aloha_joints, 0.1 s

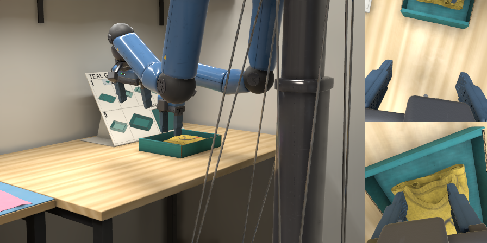R joints -3 -2 103 -2 -99 -73, 428 -208 77, 3 -4 -100, 97 -25 4, 60. L joints -23 7 113 20 -105 -63, 440 -18 202, 7 -38 -92, -99 5 -10, 94. Torso joints 757. Base. Camera -564 1299 414, 52 -84 -17, -85 -53 0
[-0.407, 0.117, 1.964, 0.341, -1.835, -1.107, 1.00, -0.050, -0.040, 1.800, -0.041, -1.730, -1.273, 0.64, 0.757, 0.000, 0.000, 0.000]

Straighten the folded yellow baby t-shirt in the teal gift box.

[-0.407, 0.117, 1.964, 0.340, -1.835, -1.107, 1.00, -0.028, -0.042, 1.819, -0.040, -1.745, -1.173, 0.61, 0.757, 0.000, 0.000, 0.000]
